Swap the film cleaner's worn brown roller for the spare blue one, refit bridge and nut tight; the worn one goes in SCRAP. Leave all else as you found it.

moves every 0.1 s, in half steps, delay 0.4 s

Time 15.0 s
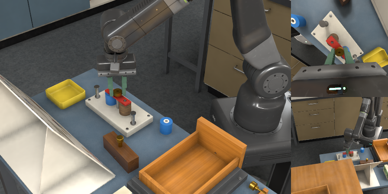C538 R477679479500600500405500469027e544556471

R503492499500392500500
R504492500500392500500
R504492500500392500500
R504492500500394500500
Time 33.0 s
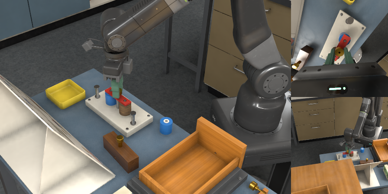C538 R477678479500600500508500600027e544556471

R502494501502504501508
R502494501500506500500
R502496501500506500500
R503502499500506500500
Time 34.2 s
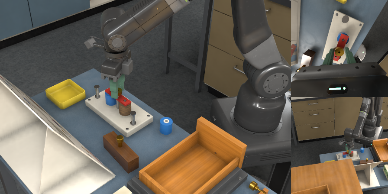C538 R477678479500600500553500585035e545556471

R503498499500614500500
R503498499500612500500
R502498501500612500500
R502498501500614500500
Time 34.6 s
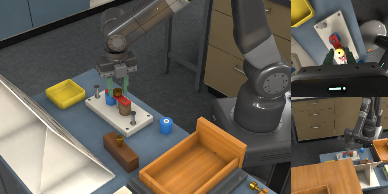C538 R477678479500600500598500518035e544556471

R502498501500614500500
R503500499500614500500
R503500499500614500500
R503498499500614500500
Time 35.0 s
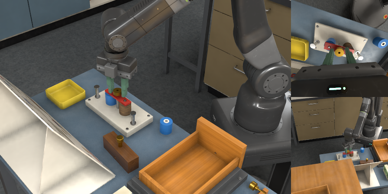C538 R477678479500600500579500439035e545556471

R502498501500606500500
R500498500500566500500
R500500500500524500500
hold
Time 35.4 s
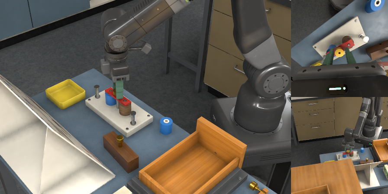C538 R477678479500600500507500400035e545556471

hold
R503498499500500500480
hold
hold
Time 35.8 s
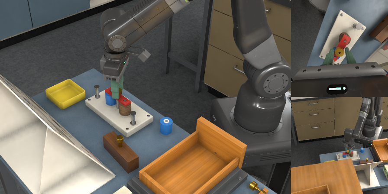C538 R477678479500600500478500403035e544556471

R502498501
R502498501500492500500
R502498501500454500500
R502496501500412500500
R502496501500390500500
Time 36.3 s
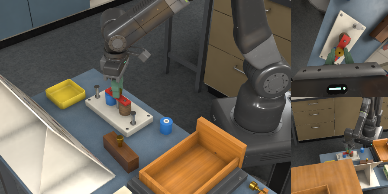C538 R477678479500600500477500403026e544556471

R502494501500388500500
R502494501500388500500
R503492499500388500500
R503492499500386500500
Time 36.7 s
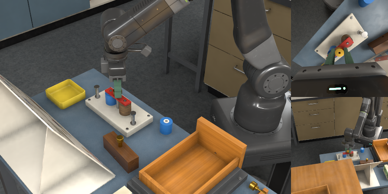C538 R477678479500600500531500405026e544556471

R503492499500386500500
R503492499500388500500
R503492499500388500500
R502498501500388500500
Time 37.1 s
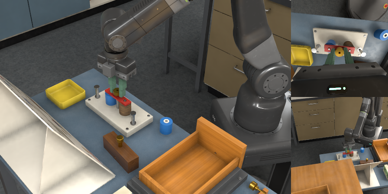C538 R477678479500600500591500458026e545556471

R502500501500388500500
R503500499500388500500
R503500499500394500500
R503498499500432500500
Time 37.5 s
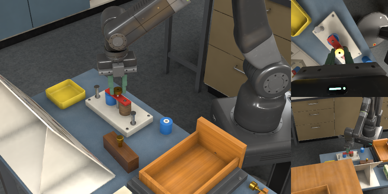C538 R477677479500600500592500539026e545556471

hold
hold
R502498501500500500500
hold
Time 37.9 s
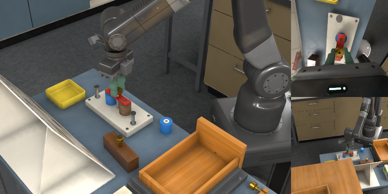C538 R477677479500600500545500589026e545556471

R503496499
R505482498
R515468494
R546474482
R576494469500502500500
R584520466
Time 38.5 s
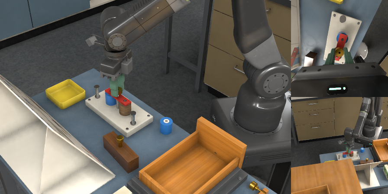C538 R477676479500600500544500590025e546555471

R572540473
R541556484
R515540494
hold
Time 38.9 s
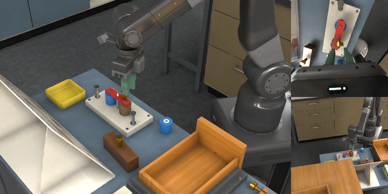C538 R490675474499600500545500589015e557551470

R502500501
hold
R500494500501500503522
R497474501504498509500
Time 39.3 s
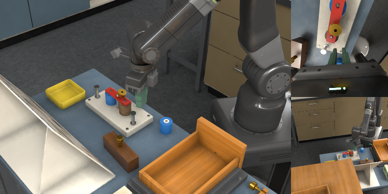C538 R495683472500600500545500589015e554552469

R493456505508494518500
R478452511511494526500
R463462518511494529500
R444480524514492528500
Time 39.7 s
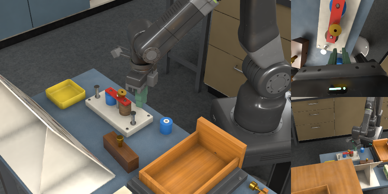C538 R495680472497600501544500590028e557552469

R437498527513492526500
R453516520507496517500
R475526512502498508500
R488526505
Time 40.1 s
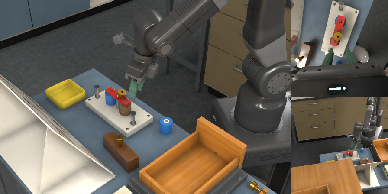C538 R487673475477597509539500592037e564550471

R495520502
R497510501
hold
hold
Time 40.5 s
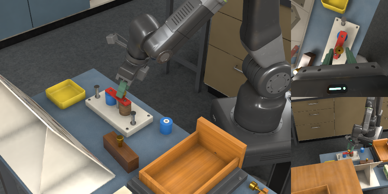C538 R480677478470595512537500593037e557551470

R502500501500500500478
hold
hold
hold
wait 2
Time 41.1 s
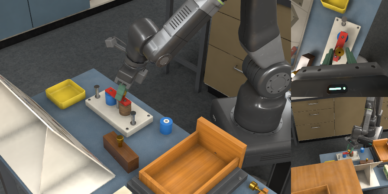C538 R480679478470594512537500593037e555552469

hold
hold
R509480496
R519466494497502496500
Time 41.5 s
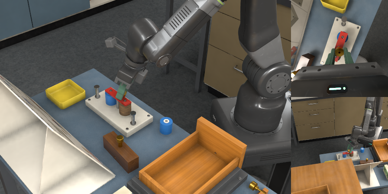C538 R480679478470594512537500593025e555552469

R534474489494506485500
R544490483490508476500
R545500479489508471500
R545506479487506470500
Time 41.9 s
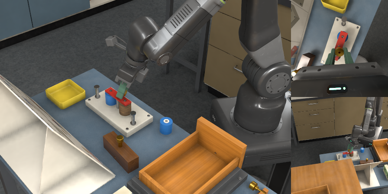C538 R481675478470595512538500593025e560551470

R543524480488506473500
R535540485489506478500
R523550492493504487500
R508550498
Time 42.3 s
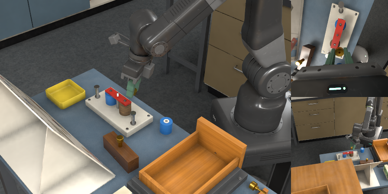C538 R491675474489599505543500590025e561550470

R503532499
R502510501500500500500
hold
hold
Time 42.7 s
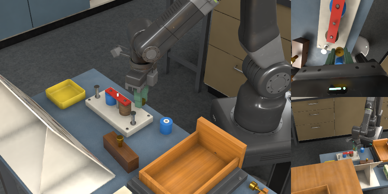C538 R495684472500600500545500589025e553553468

hold
hold
R500498500
R498500499
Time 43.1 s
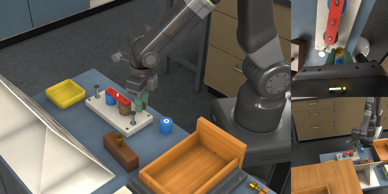C538 R495686472500600500545500589025e552553468

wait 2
R502498501
hold
R502506501
R502520501
R503528499
R503522499
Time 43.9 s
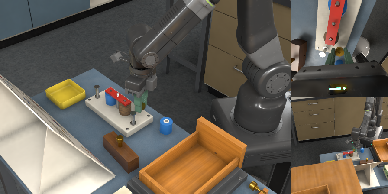C538 R495686472500600500545500589025e551554468

R502512501
R502504501
hold
hold
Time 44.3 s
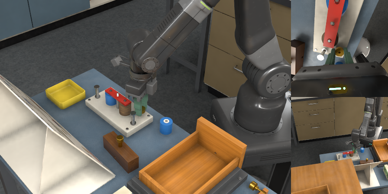C538 R495691471500600500545500589025e547555467

R502500501500500500510
hold
hold
hold
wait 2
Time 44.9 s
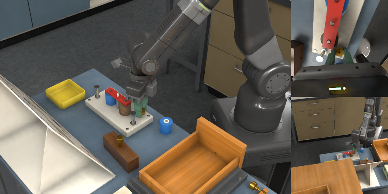C538 R495691472500600500545500589034e546556467

R501470498
R500440500
R499420502503502504500
R493422505507504508500
R485442508514508517500
R475468512519512524500
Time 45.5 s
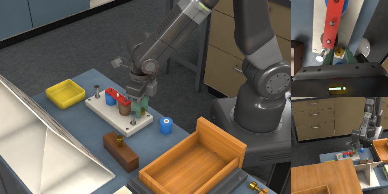C538 R495687471500600500545500589035e552553468

R473484512520514527500
R473492512520512527500
R473494512521512528500
R473496512520514529500
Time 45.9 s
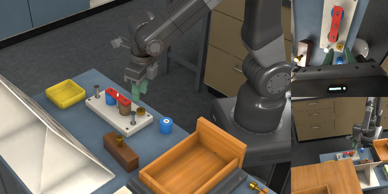C538 R493673473491599507549498587035e564550470

R473496512520514529500
R473496512520512529500
R473496512520512529500
R474496513520514529500
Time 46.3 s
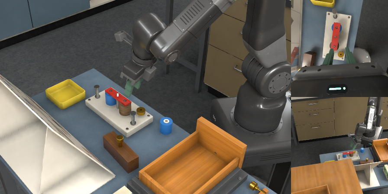C538 R486672476473593524558496581035e564550468

R474500513520514529500
R475506512520512527500
R482522508514508521500
R488538505508506514500
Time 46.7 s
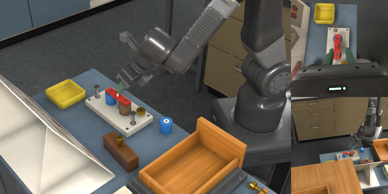C538 R481671478458581541566497575035e558552466

R496538503505502507500
R499528502
R502514501
hold
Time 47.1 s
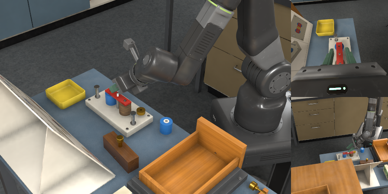C538 R476674480449568554572499569035e546556462

hold
hold
hold
R502500501500500500478
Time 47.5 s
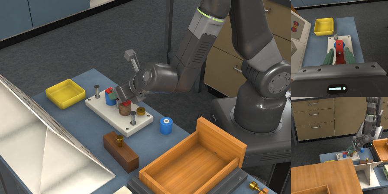C538 R476680481448566555573500569035e541559461

hold
hold
hold
hold
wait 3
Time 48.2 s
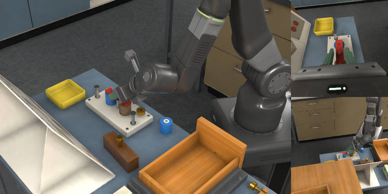C538 R476680481448566555573500569024e541559461

R500484500
R500472500
R504464502500494500500
R505462507500486500500
R514474524499476502500
R525496541499470502500
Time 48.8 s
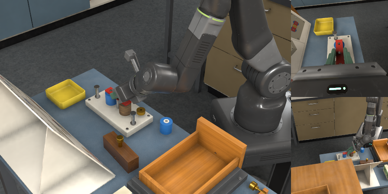C538 R475678481448566555573500569023e544557462

R531526544500472500500
R527550535501478498500
R514560517
R504556505498494499500
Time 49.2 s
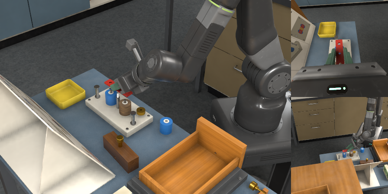C538 R477672484441565548563500577023e552553470

R499534497
hold
hold
R503498499
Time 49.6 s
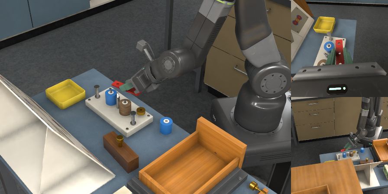C538 R482682490436566540553500585023e541557478

hold
hold
R500514500
R500528500502500501500
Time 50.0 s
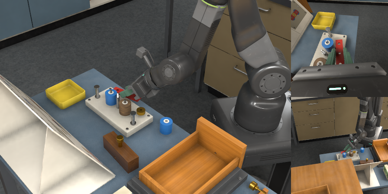C538 R482685490436566539552500585023e540558479

R500526500
R503516499
R503508499
hold
hold
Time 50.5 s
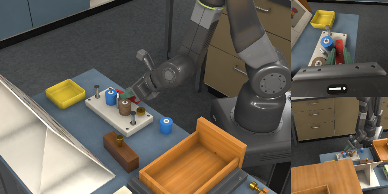C538 R481689490436566540552500585023e533562479

R502500501500500500510
R502500501500500500509
hold
hold
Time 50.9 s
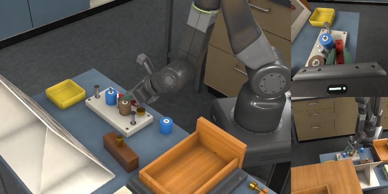C538 R482690490436565540552500585023e532562479

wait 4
R501472498
R501444498
R503420495
R501414485500496500500
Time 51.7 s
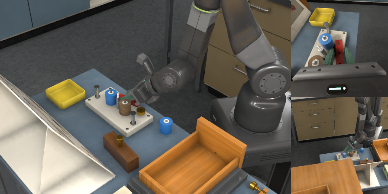C538 R482690490436565540552500585032e532562479

R499434452500484500500
R498468424500474500500
R498506428500476500500
R497526451500482500500
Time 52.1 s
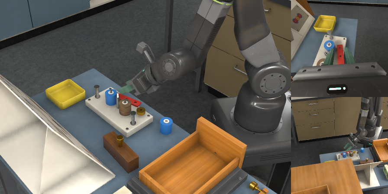C538 R482676488435565539551500586032e552553477

R497522476
hold
R503500499497500501500
hold
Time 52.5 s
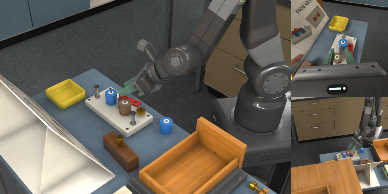C538 R481674475430566528537499593032e555552473

hold
R500504500500500500514
R500508500
R500510500
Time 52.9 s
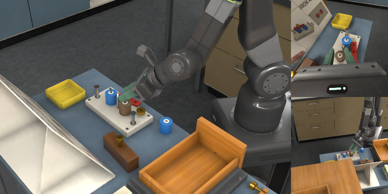C538 R481675474430566527536500593032e553553473

R502512501
R502512501
R502514501
R501522498
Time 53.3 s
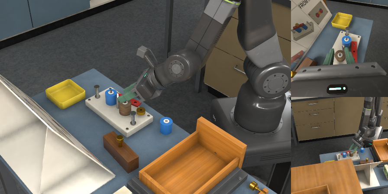C538 R481677474430566527536500593032e551553473

R501532498
R500532500
R502524501
R502512501
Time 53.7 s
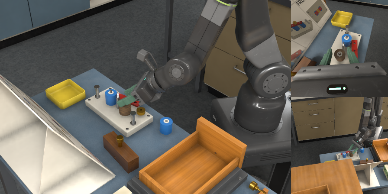C538 R481680474430566527536500593046e546555473

hold
hold
hold
R501500498500500500482
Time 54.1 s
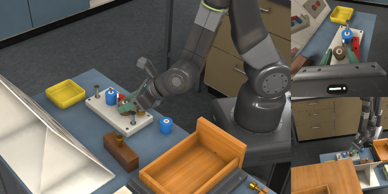C538 R481686474430566527536500593046e539559473

hold
hold
R502498501
hold
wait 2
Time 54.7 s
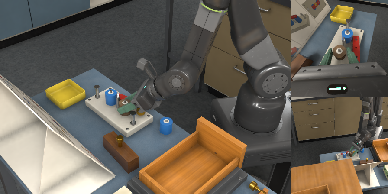C538 R481686473430566527536500593037e539559473

hold
R500468500
R499436502
R493408505
R480406512502502501500
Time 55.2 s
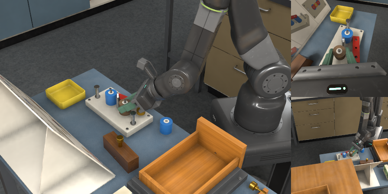C538 R481686474430566527536500593037e539559473

R445432529502510501500
R417472544500514500500
R400492550500516500500
R402498551502516501500
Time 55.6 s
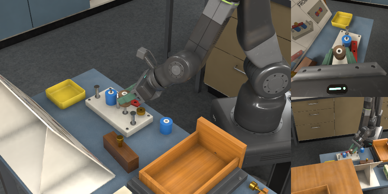C538 R480672474430566527536500593037e560550474

R404498550502516501500
R403500552502516501500
R403504552502516501500
R404512550502516501500
